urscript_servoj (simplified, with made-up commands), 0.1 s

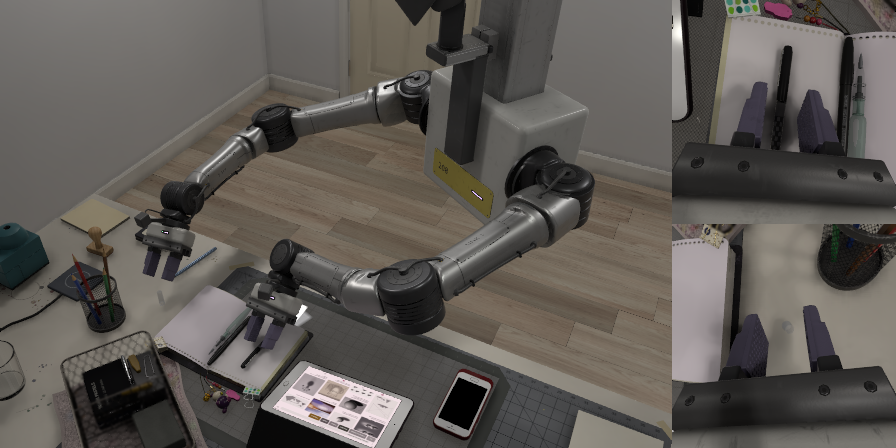R joints 71 37 -76 69 -92 38 -17, 737 -203 78, 58 51 -64, 67 -75 1, 36. L joints 84 11 -108 89 -142 93 118, 609 51 42, 65 40 -64, 52 -85 0, 32. Torso joints 286. Base. Camera 889 911 1037, -37 -69 -62, -88 48 -1
right: servoj([1.2389, 0.6391, -1.3240, 1.2100, -1.6102, 0.6594, -0.3003])
right: rq_move(157)
left: servoj([1.4635, 0.1967, -1.8795, 1.5522, -2.4751, 1.6225, 2.0597])
left: rq_move(169)
set_torso([0.286])
set_base([0.000, 0.000, 0.0000])

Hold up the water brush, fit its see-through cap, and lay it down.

left: servoj([1.4737, 0.2002, -1.8730, 1.5609, -2.4672, 1.6298, 2.0544])
set_base([0.000, 0.000, 0.0001])
